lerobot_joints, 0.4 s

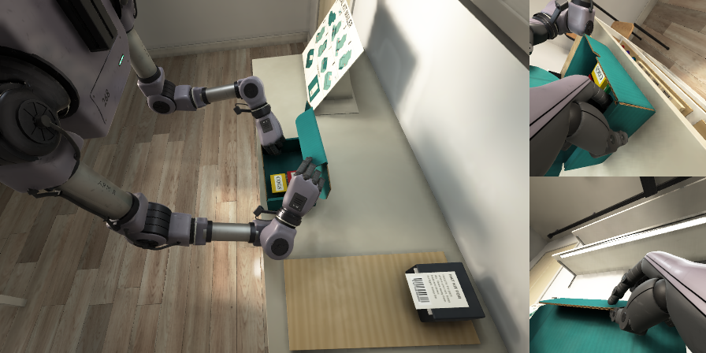R joints 2 0 70 -49 69 64, 491 -85 989, 51 85 -14, 21 4 98, 0, tips 12 40 122, 21 54 125, 5 45 62, -12 43 55, -28 40 51. L joints -4 4 101 -144 77 83, 408 108 831, 35 10 -93, -4 99 9, 4, tips 14 -38 124, 21 -57 124, 5 -57 125, -12 -43 55, -28 -40 50. Torso joints 672. Base. Camera 389 -488 1559, -3 55 -83, 100 -6 -8
{"right_j1.pos": 2.1, "right_j2.pos": -0.3, "right_j3.pos": 69.8, "right_j4.pos": -48.8, "right_j5.pos": 68.9, "right_j6.pos": 64.4, "right_grip.pos": 0, "right_thumb_x.pos": 12.1, "right_thumb_y.pos": 40.4, "right_thumb_z.pos": 121.9, "right_index_x.pos": 21.1, "right_index_y.pos": 54.4, "right_index_z.pos": 125.0, "right_middle_x.pos": 5.0, "right_middle_y.pos": 44.8, "right_middle_z.pos": 62.5, "right_ring_x.pos": -11.8, "right_ring_y.pos": 42.8, "right_ring_z.pos": 55.5, "right_little_x.pos": -27.7, "right_little_y.pos": 39.9, "right_little_z.pos": 50.9, "left_j1.pos": -4.5, "left_j2.pos": 4.1, "left_j3.pos": 100.9, "left_j4.pos": -144.1, "left_j5.pos": 77.3, "left_j6.pos": 83.4, "left_grip.pos": 4, "left_thumb_x.pos": 13.8, "left_thumb_y.pos": -37.9, "left_thumb_z.pos": 123.5, "left_index_x.pos": 21.4, "left_index_y.pos": -57.1, "left_index_z.pos": 123.9, "left_middle_x.pos": 5.0, "left_middle_y.pos": -56.7, "left_middle_z.pos": 124.6, "left_ring_x.pos": -11.8, "left_ring_y.pos": -43.5, "left_ring_z.pos": 55.4, "left_little_x.pos": -27.8, "left_little_y.pos": -40.2, "left_little_z.pos": 50.4, "t1.pos": 672.3, "forward.pos": 0.0, "left.pos": 0.0, "turn_left.pos": 0.0}

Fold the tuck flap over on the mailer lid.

{"right_j1.pos": 1.8, "right_j2.pos": -0.2, "right_j3.pos": 69.8, "right_j4.pos": -49.1, "right_j5.pos": 68.4, "right_j6.pos": 64.7, "right_grip.pos": 0, "right_thumb_x.pos": 18.1, "right_thumb_y.pos": 46.4, "right_thumb_z.pos": 120.9, "right_index_x.pos": 20.0, "right_index_y.pos": 39.9, "right_index_z.pos": 118.9, "right_middle_x.pos": 5.0, "right_middle_y.pos": 44.5, "right_middle_z.pos": 63.0, "right_ring_x.pos": -11.5, "right_ring_y.pos": 42.0, "right_ring_z.pos": 56.1, "right_little_x.pos": -27.5, "right_little_y.pos": 40.0, "right_little_z.pos": 50.9, "left_j1.pos": -4.6, "left_j2.pos": 4.1, "left_j3.pos": 101.0, "left_j4.pos": -144.2, "left_j5.pos": 77.5, "left_j6.pos": 83.5, "left_grip.pos": 0, "left_thumb_x.pos": 18.1, "left_thumb_y.pos": -62.7, "left_thumb_z.pos": 112.7, "left_index_x.pos": 20.3, "left_index_y.pos": -48.5, "left_index_z.pos": 120.6, "left_middle_x.pos": 5.0, "left_middle_y.pos": -45.5, "left_middle_z.pos": 119.6, "left_ring_x.pos": -11.7, "left_ring_y.pos": -43.4, "left_ring_z.pos": 55.4, "left_little_x.pos": -27.8, "left_little_y.pos": -40.2, "left_little_z.pos": 50.3, "t1.pos": 672.2, "forward.pos": 0.0, "left.pos": -0.1, "turn_left.pos": 0.0}
